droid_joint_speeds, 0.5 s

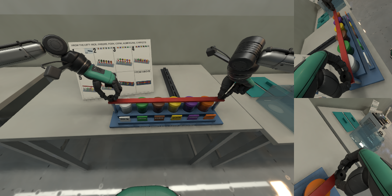R joints 125 72 -109 121 64 -103 108, 468 -353 123, 0 0 -100, 43 -90 0, 22, tips 16 28 124, 24 64 126, 7 65 125, -10 43 56, -22 42 51. L joints 114 60 -99 108 120 -61 -39, 470 137 122, -1 1 -100, -17 99 1, 22, tips 15 -28 124, 25 -65 125, 7 -65 125, -10 -42 56, -22 -42 51. Torso joints 208. Base. Head -2 34. Camera 162 -3 410, 72 -3 -70, -4 -100 1

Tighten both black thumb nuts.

[0.18, -0.46, -0.33, -0.50, 0.64, -0.29, 1.13, 0.93, 0.000, 0.000, 0.000, 0.000, 0.000, 0.000, 0.000, 0.000, 0.000, 0.000, 0.000, 0.000, 0.000, 0.000, 0.000, -0.19, -0.70, 0.16, -0.85, 0.33, -1.24, -1.87, 0.93, 0.000, 0.000, 0.000, 0.000, 0.000, 0.000, 0.000, 0.000, 0.000, 0.000, 0.000, 0.000, 0.000, 0.000, 0.000, 0.000, 0.000, 0.000, -0.002, 0.00, 0.00]
